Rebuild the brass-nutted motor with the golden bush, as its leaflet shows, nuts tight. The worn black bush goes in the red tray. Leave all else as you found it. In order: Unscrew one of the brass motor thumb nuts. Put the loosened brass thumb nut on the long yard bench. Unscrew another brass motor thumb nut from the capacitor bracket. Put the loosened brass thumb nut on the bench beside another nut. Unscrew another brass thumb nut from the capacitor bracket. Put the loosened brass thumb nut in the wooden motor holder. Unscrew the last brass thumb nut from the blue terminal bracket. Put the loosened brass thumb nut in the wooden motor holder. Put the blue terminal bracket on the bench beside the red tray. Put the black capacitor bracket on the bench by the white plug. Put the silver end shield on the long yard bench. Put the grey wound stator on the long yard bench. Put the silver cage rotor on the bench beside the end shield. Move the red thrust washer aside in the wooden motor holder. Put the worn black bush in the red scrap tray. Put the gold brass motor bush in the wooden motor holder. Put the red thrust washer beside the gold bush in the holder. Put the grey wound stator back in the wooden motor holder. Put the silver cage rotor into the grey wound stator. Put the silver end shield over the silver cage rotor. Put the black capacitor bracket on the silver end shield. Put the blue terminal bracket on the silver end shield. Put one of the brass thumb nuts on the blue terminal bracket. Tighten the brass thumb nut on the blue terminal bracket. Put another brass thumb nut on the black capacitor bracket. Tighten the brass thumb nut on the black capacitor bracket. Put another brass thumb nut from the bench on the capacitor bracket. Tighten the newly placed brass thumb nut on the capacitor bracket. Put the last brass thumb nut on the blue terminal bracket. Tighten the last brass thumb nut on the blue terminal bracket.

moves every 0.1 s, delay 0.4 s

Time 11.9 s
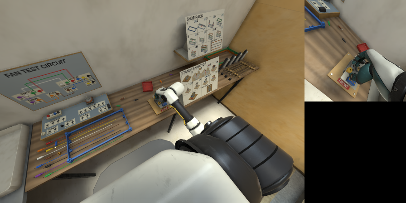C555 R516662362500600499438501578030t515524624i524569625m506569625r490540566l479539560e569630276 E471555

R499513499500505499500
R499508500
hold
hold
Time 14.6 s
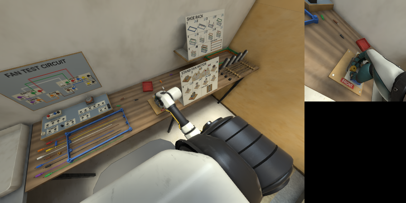C555 R516669362501600500438501578020t515529624i524564626m506564625r490540565l479539560e566632273 E471555

R500500501500448501500t502530486i497483494m499484493r500500497
R499500501500448501500i498482494m499484493r500500497l501500497
R499499501499450500500t500528487
R499499500499467500500t499525489i498484494m500487494r500500497
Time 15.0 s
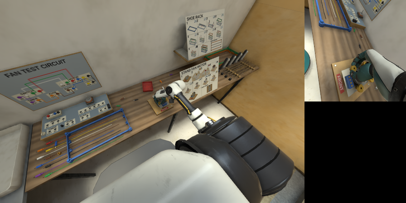C555 R516669362501600500402501520014t517533623i523561625m506562625r490540565l479539559e572625288 E471555

R499500500499485500500t498519493i497489496m500490496r500500497l500500498
Rt497513495i498492497m501493497l500500498
Rt497508497i499494498m501496498r499501498l500500498
R499500500t497505499i499496499m501497499l500501498
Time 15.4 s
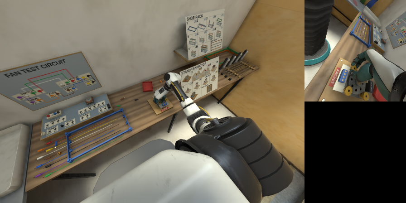C555 R516669363500600500412500452011t518534623i524560625m505561624r491540561l480539555e558622302 E471555

Rt499503499i499498499m500498499r500500499l500501500
R499499500501501500500t501501500i499500500m499499500r501499501l500500501
R500499500501515500500t501499500i500502500m499501500
R500499500501538499500t501497500i500504500m499503500r500500501
